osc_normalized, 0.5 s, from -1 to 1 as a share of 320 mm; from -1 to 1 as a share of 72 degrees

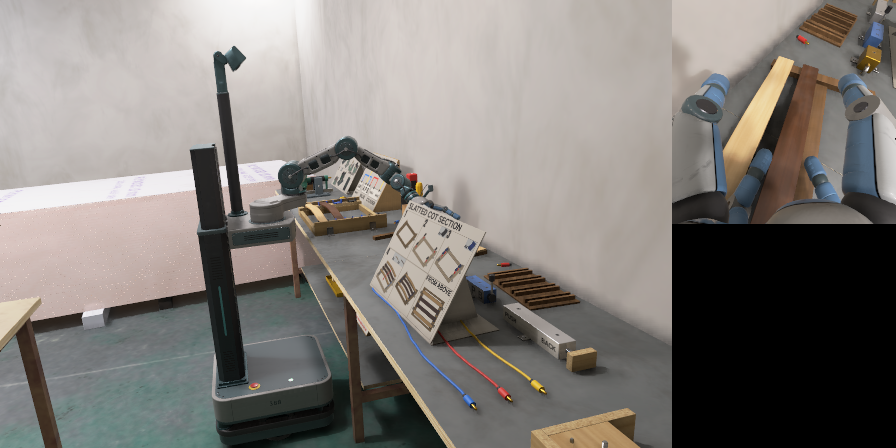R 704 -271 64, 29 -73 -61, -90 1 -44, 126, tips 0 -93 157, 93 0 158, 0 51 157, -35 0 157. Base. Camera -42 -2009 597, 19 95 -25, 98 -21 -7

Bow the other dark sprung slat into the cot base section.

[0.000, -0.001, -0.014, 0.000, 0.000, 0.000, -0.54, 0.000, 0.000, 0.000, 0.000, 0.000, 0.000, 0.000, -0.016, 0.000, 0.013, 0.000, 0.003, 0.000, 0.000, 0.000]
